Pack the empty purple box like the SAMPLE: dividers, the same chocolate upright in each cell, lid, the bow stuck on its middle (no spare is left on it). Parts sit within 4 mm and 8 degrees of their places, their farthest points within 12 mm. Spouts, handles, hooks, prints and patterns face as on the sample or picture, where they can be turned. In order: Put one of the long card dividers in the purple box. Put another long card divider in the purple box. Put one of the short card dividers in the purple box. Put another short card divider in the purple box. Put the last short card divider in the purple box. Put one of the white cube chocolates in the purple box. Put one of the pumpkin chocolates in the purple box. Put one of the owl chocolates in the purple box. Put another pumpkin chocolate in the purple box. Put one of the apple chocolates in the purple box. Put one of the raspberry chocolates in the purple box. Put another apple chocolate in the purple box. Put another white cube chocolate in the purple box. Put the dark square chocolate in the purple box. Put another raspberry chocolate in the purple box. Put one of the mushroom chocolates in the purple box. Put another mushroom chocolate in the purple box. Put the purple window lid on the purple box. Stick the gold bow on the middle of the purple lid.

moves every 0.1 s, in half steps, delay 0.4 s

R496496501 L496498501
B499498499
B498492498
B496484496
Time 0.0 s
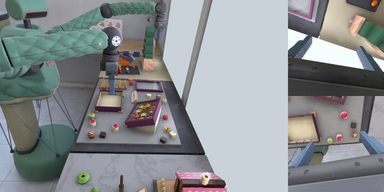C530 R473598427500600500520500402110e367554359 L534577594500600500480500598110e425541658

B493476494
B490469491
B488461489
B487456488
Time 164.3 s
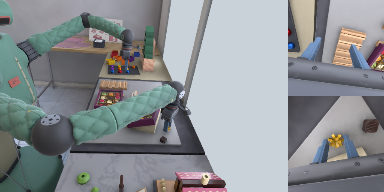C530 R544646422500600500451500413036e443593345 L480621550500600500505500400070e387559636

R430448544500508500500e498484501
R407478560500510500500e494492492
R391490568501512502500
R384496573501512502500
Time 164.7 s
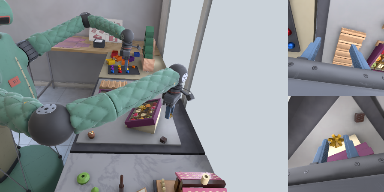C530 R543625423500600500451500413036e442584346 L480621550500600500505500400070e387559636

R383498576501512502500
R381502577501512502500e503498505
R381504577501512502500
R383514576500512500500
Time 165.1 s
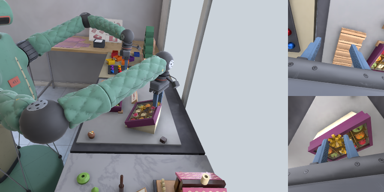C530 R526618435501600500445500417036e440580343 L480621550500600500505500400070e387559636

R385530575501512502500
R387546574501512502500
R386556572501512502500e520524528
R391558570501512502500e523518538
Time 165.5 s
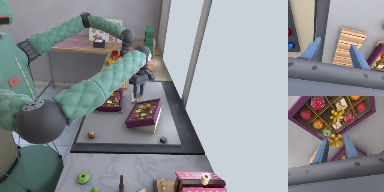C530 R502619450500600500438500422036e439579342 L480621550500600500505500400070e387559636

R403554562501510502500
R427542546503508501500
R452526530502506499500
R477510511
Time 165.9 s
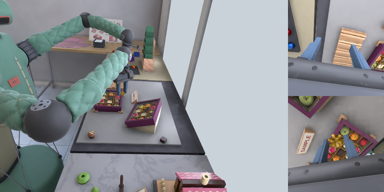C530 R479627466500600499431500427036e442582346 L480621550500600500505500400070e387559636

hold
hold
hold
hold
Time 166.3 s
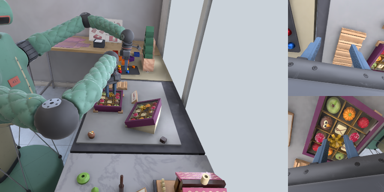C530 R464636476500600500427500432036e445584351 L480621550500600500505500400070e387559636

hold
R497502499
R497508499500498500500
R497510499
R497506499500500500506
R497502499
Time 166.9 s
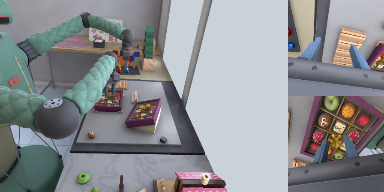C530 R463637476500600500427500432036e445584352 L480621550500600500505500400070e387559636

hold
hold
R499498498
hold
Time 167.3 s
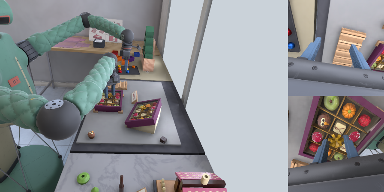C530 R463639477500600500427500431036e445585352 L480621550500600500505500400070e387559636

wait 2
R497486499
R497476499
R499472498
R498476496
R498482496
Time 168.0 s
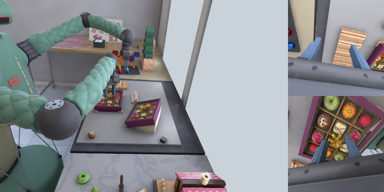C530 R463639477500600500427500432042e445586352 L480621550500600500505500400070e387559636

R497490499500500500471
R497498499
R499502498
R499506498
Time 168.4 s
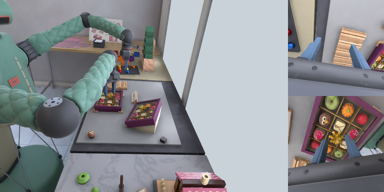C530 R463635476500600500427500432042e445584352 L480621550500600500505500400070e387559636

R499510498
R497512499
R496512497
hold
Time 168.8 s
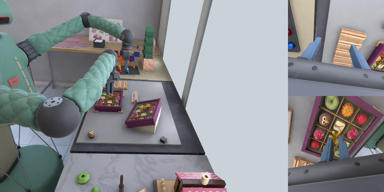C530 R463635477500600500427500432013e445583352 L480621550500600500505500400070e387559636

hold
hold
R497498499
R496488495501500502540
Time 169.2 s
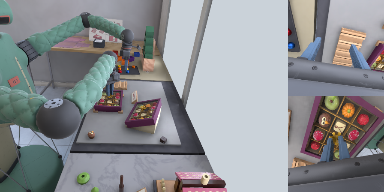C530 R463636477501600500427500432013e445585352 L480621550500600500505500400070e387559636

R492476484500500500540e495488494
R485460469500500500540
R476436445500500500540
R467418422500500500525
R462412407
R459416400
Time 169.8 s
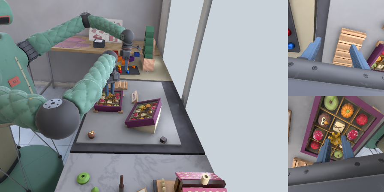C530 R463635475500600500427500432036e444583351 L481621550500600500505500400070e387559636

R454434389e432484408
R452458386
R452476386
R457492401
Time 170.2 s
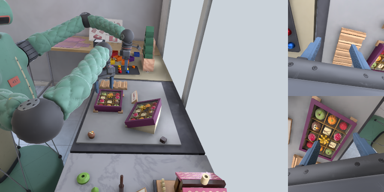C530 R457620462500600500427500431080e436577338 L480621550500600500505500400070e387559636

R469498426
R480498454
R491498480
hold
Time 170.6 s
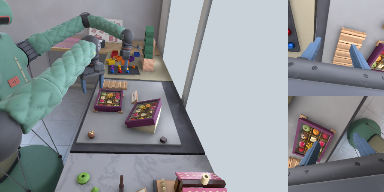C530 R448610439501600500427501431080e420575318 L480621550500600500505500400070e387559636

hold
hold
hold
hold
